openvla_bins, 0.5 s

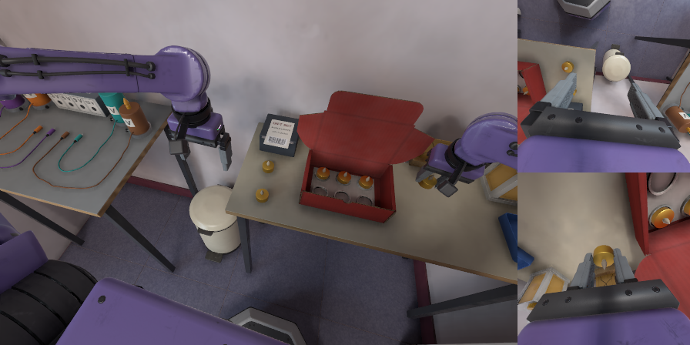R 444 17 624, 12 39 91, -89 -36 27, 36. L -121 -34 552, 0 59 81, -95 -24 18, 94. Base. Camera 620, 0 -59 -81

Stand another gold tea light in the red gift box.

43 137 122 128 109 101 82 128 128 128 128 128 128 255 128 128 128
